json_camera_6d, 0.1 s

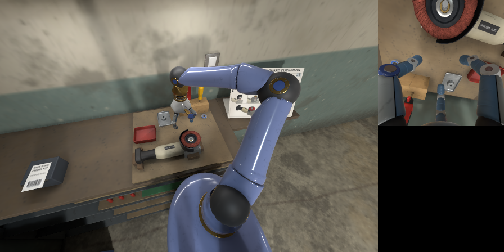R -38 -31 726, -1 61 79, -100 -1 0, 83, tips 0 -50 147, 43 25 147, -43 25 147. Base. Head -14 52. Camera 694, 0 -62 -78
{"arm": {"position": [-0.038, -0.031, 0.726], "rotation": [-0.007, 0.791, -0.612, -1.000, -0.011, -0.003], "gripper": 0.083, "thumb": [0.000, -0.050, 0.147], "index": [0.043, 0.025, 0.147], "middle": [-0.043, 0.025, 0.147]}, "base": [0.000, 0.000, 0.000], "head": [-0.250, 0.901]}

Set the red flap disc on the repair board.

{"arm": {"position": [-0.020, -0.023, 0.708], "rotation": [0.032, 0.784, -0.620, -0.999, 0.018, -0.028], "gripper": 0.091, "thumb": [0.000, -0.054, 0.147], "index": [0.047, 0.027, 0.147], "middle": [-0.047, 0.027, 0.147]}, "base": [0.000, 0.000, 0.000], "head": [-0.252, 0.900]}
